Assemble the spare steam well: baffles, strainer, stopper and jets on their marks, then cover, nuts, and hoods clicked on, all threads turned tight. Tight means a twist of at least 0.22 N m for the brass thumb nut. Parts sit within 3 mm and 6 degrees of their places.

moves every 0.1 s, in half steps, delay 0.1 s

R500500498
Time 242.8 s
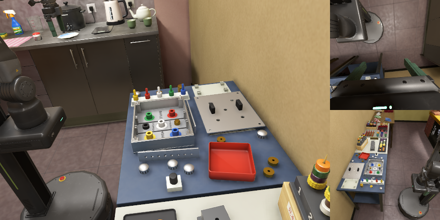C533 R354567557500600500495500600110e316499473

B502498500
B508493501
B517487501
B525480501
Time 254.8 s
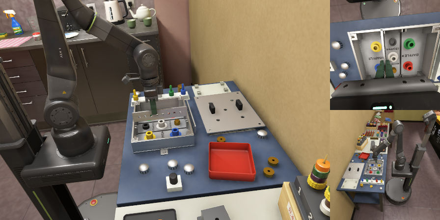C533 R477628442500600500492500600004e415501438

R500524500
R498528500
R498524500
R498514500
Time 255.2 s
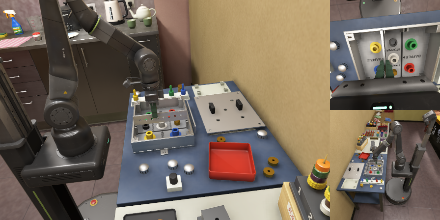C533 R477633442500600500492500600004e418502439

hold
hold
R498510500
R500522500
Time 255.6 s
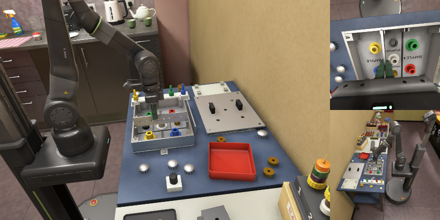C533 R477634442500600500492500600004e420503440

R500532500
R498534500
R498532500
R500526500
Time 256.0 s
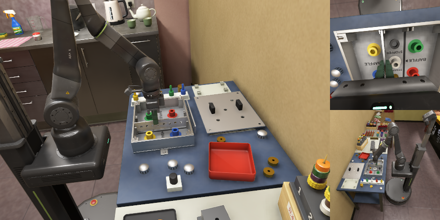C533 R477641442500600500492500600004e426505442

R500514498
R498504498
hold
R498502500
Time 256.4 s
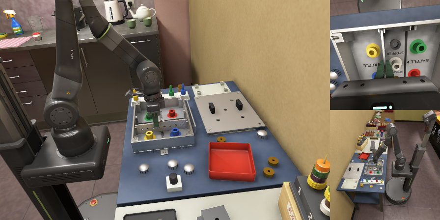C533 R477644442500600500492500600004e430506443

R498504500498500500510
R498504500498500500509
hold
hold
R500496500
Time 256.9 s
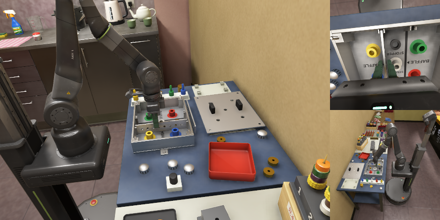C533 R477644442500600499493501600014e430506443

R500480500502496500500
R504466501502492500500
R514462502500482500500
R523466505500472500500
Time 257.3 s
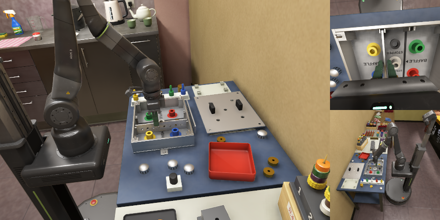C533 R478641442500600500490500599013e427505442

R529478506500466500500
R529488506500464500500
R529496508500464500500
R529498508500464500500
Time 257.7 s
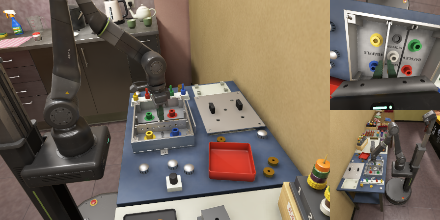C533 R483636444500600500470500595013e426505441

R531500506500462498500
R531500506500462498500
R529500506500464500500
R529500506500464500500
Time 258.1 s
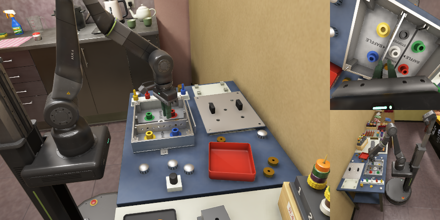C533 R490636445500600500442500581013e431506443

R529500506500464500500
R529498508500464500500
R529498508500462500500
R529498506500462498500
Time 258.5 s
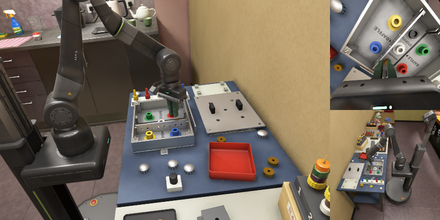C533 R497636447500600500422500563013e435508444

R529500506500464498500
R529500506500464500500
R529498506500464500500
R531498506500464500500
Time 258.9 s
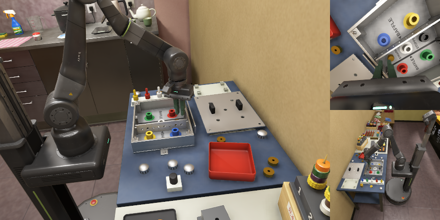C533 R504636449500600500408500538013e440510445

R529500506500464500500
R529500506500464500500
R529500506500464498500
R527500506500466498500
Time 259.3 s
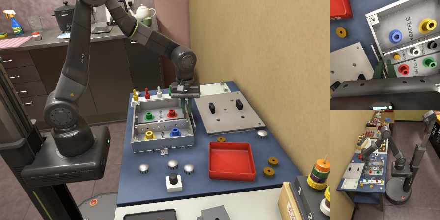C533 R511636450499600500401499512013e444513446

R520504505500474500500
R512506504500482500500
R506504501
R500502500
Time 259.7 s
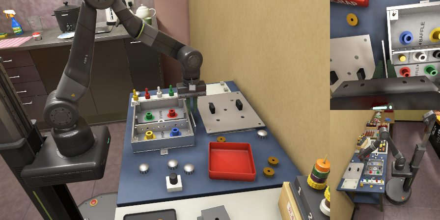C533 R515637451500600500400500492013e448515447

hold
R498502500
hold
hold
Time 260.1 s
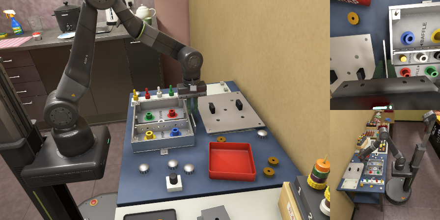C533 R516637451500600500400500491013e448515447

hold
hold
R498498500500498500500
R498502500
R498510500
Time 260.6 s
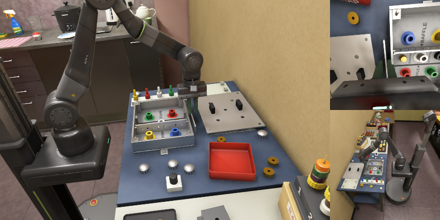C533 R516638452500600500400500490013e448515447

R498518500
R498520500
R498514500
R498506500
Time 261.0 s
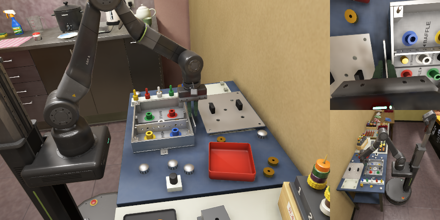C533 R516641452500600500400500490013e450517448

R498502500
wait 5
R498498498
hold
hold
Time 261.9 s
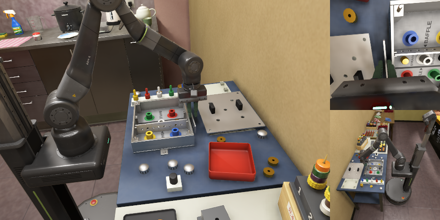C533 R516642452500600500400500490013e451517448

hold
R498504500
R496510499
R496512499
R498512500
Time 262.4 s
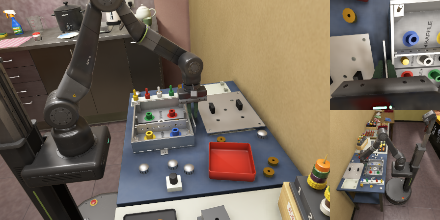C533 R516643452500600500400500490013e452518448

R498508500
hold
R498500498
hold
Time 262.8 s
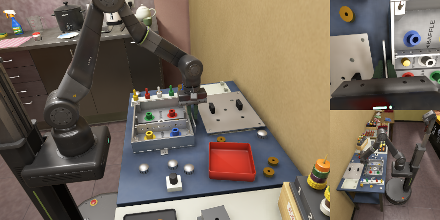C533 R516645452500600500400500490013e453518449

hold
hold
R498498500500500500487
hold
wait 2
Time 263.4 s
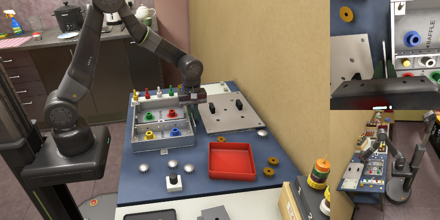C533 R516645451500600500400500490005e453519449

hold
hold
R498488500
R498470500
R498442500500502498500
